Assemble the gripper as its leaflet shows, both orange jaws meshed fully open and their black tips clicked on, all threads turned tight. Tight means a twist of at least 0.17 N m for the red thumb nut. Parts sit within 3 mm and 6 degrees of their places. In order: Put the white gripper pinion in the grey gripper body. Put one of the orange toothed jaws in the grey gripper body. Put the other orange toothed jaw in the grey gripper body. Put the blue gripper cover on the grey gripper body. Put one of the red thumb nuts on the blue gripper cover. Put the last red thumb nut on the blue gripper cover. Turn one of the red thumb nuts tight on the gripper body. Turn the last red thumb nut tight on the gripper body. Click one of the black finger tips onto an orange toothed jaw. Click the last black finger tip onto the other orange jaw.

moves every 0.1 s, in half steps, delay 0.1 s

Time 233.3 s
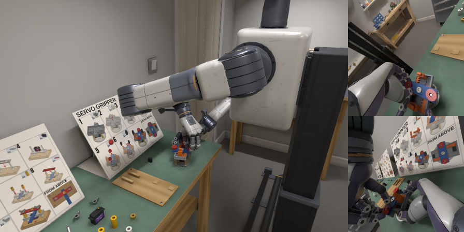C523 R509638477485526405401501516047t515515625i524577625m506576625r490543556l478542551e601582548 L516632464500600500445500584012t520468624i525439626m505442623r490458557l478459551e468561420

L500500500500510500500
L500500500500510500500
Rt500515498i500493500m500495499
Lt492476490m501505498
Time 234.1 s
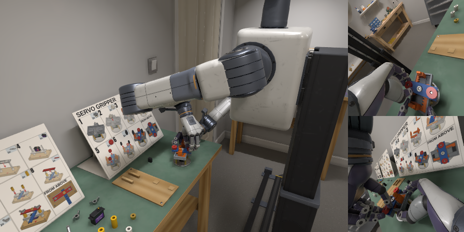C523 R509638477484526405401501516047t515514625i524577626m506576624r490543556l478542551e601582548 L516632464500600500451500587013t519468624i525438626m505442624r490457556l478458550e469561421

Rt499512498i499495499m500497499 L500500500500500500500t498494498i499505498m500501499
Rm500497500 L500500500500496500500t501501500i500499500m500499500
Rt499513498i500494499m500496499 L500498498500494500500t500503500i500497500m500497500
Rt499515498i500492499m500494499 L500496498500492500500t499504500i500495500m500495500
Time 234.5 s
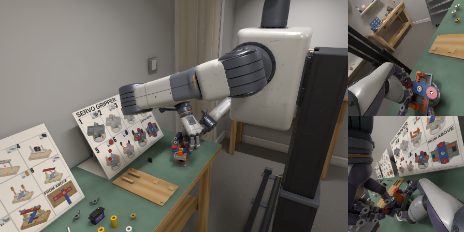C523 R509638477484526405401501516047t515515624i523578625m506577625r490543556l478542551e601582548 L516632464500600500449500586016t520470624i525437626m505442624r490457556l478458550e469561421

L500492498500480500500t497505500i499494500m501491501r500500503l500502504
Rt500515498 L497488496500466500500t496504500i499496500m501491501r500501504l500501503
Rt500514498 L497490496500450500500t497501500m501495501r500502507l501502506e481502459
L500496498500440500500i500501499l500501502e479504449
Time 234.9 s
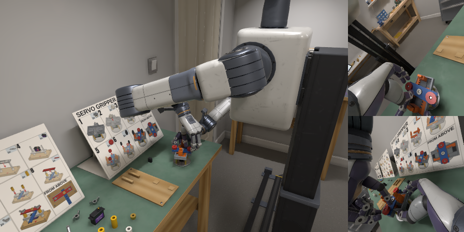C523 R509638477485526405401501516047t515515624i524578625m506577625r490543556l478542551e601582548 L515630463500600500436500577029t517475624i524431626m506432625r490458559l478459554e467561418

L500498500500434500500t499499500m500501500r500499503l500500502
Rt500513498i499493499 L500498500502436500500r500500502l500500502
L500500500502458500500r500500502
Rm501495499
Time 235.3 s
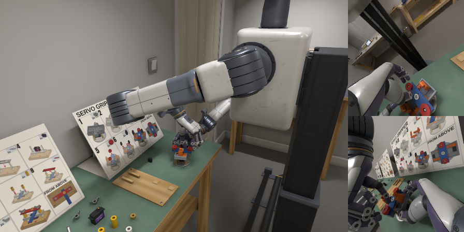C523 R509638477485526405401501516047t515515624i524578625m506577625r490543556l478542551e601582548 L515630463500600500410500543027t516474624i524432625m506432625r490459564l478460557e463563407

Lr500501501l501500502
L500500502500500500500r500501501
Rt501513498i499492499
L500504500500492500500
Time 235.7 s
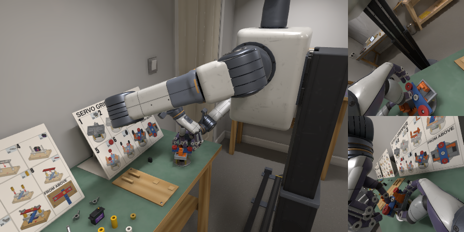C523 R509638477485526405401501516047t515515624i524578625m506577625r490543556l478542551e601582548 L515630464500600500408500540027t515474624i524432625m506432625r490460566l479461559e463563405

L500512502500476500500
L501514504500472500500t500490500i500509500m500510500e497504480
L500508502500482500500t500495499i499502500m500503499r500500499
Lt500498500i499502500m500503500r500499500
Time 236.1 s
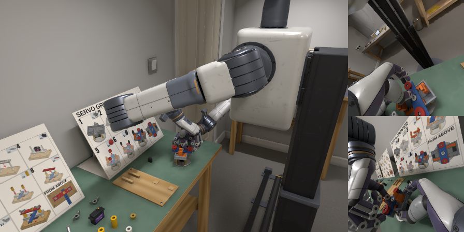C523 R509638477485526405401501516047t515515624i524577625m506577625r490543556l478542551e601582548 L515632464500600500404500527019t515470624i524437625m506437625r490460566l479460559e463564402

Lt500497499i499501500m500502499
Lt501486496i499508498m500508497r500500498l500500498
Rt501514498m500494498 Lt502476491i499512496m499512495r500500497
L500500500500520500500t502473490i498513496m499513495l500500497
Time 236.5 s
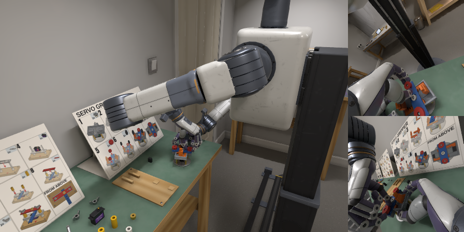C523 R509638477485526405401501516047t515515624i524577625m506577625r490543556l478542551e601582548 L515632464500600500403500526017t516469624i523438625m506438625r490460565l479460558e462564402

L500500500500556500500t501481494i499508498m500509497r500500497
Rm500494499 L502500502500584500500r500500497l501499498
L502500502500596500500t499478492i499511496m500509496r500500497l501499498e526484585
L500500500498580500500t498475490i498513495m499509496r500500497l500499498
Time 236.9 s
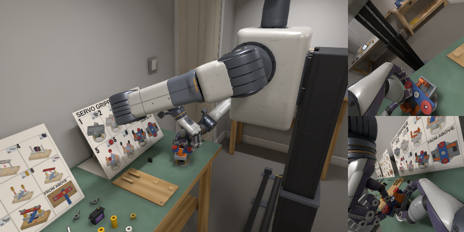C523 R509638477485526405401501516047t516515624i524577625m506577625r490543556l478542551e601582548 L516632464500600500421500561015t518469624i524437625m506441624r490460561l479460556e465564410

L498500498498546502500t498478492i498513495m499506497l500500498
L498500498500520502500t497476491i498515495m500506497r500499497l500500498
L500500498500510500500t497476490m501507497l500499498
L500500500500508500500l500499498
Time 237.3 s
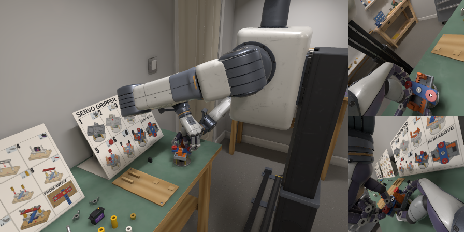C523 R509638477485526405401501516047t516515624i524577625m506577625r490543556l478542551e601582548 L515632464500600500443500582013t519467624i524437625m505442624r491459558l479459553e468561419

L502500500500508500500t496476490r499499499
L500500500500508500500
L500500500500508500500
L500500500500510500500t495476490i497516494r500499499
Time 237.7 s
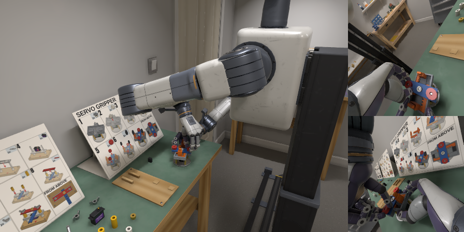C523 R509638477484526405401501516047t516515624i524577625m506577625r490543556l478542551e601582548 L515632464500600500447500585013t519467623i524437625m506442624r490458557l478458551e468561420

Rt499514498i499493499m500495499 L500500500500510500500
L500500500500508500500
Lt494476490m500506497
hold
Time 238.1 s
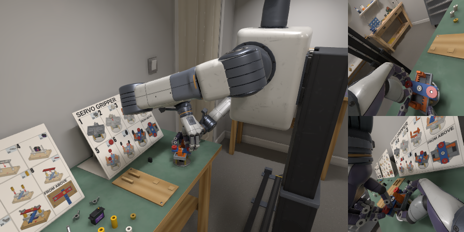C523 R509638477484526405401501516047t516515624i524577625m506577625r490543556l478542551e601582548 L515632464500600500451500587013t519467623i524437625m506442624r490458556l478458551e469561421

hold
L500498498500498500500t496488496i498508498m500503499
L500498498500494500500t501500500i500501500m500501500
L500498500500494500500t500502500i500498500m500498500
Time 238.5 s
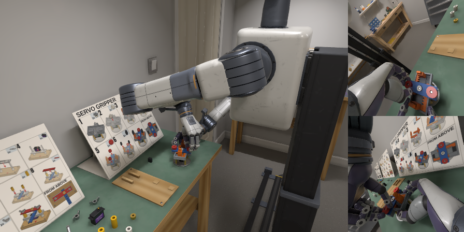C523 R509638477484526405401501516047t516515624i524577625m506577625r490543556l478542551e601582548 L515632464500600500450500587014t519468624i524436626m506442624r490458556l478458551e469561421

L500496500500492500500t500503500i500496500m500496500
L500492498500480500500t499503500i500496500m500495500
L497488496500464500500
L497490496500450500500i500499500e479498459
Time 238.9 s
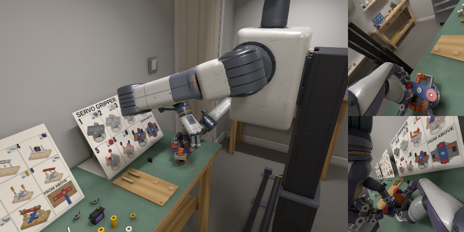C523 R509638477485526405401501516047t515515624i524577625m506577625r490543556l478542551e601582548 L515631464500600500442500581022t519472624i524432626m506437624r490458556l478458551e468561419

L497496496500440500500m500498500r500500501l500500501
L500498500500434500500t498501500m500497501r500500503
L500500500500436500500t497501500m501497501r500501503l501502505
L500500500502458500500r500502507l500501503
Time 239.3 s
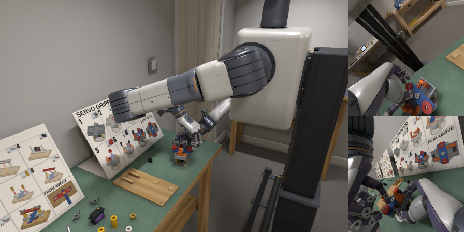C523 R509638477485526405401501516047t515515624i524577625m506577625r490543556l478542551e601582548 L515630464500600499414500551025t518473624i524432626m506434625r490458558l478458552e464562410

Lt498501500m500498500l501503504
Lm500499500r500500504l501502503
Lr500500502l501501503
Lr500500502
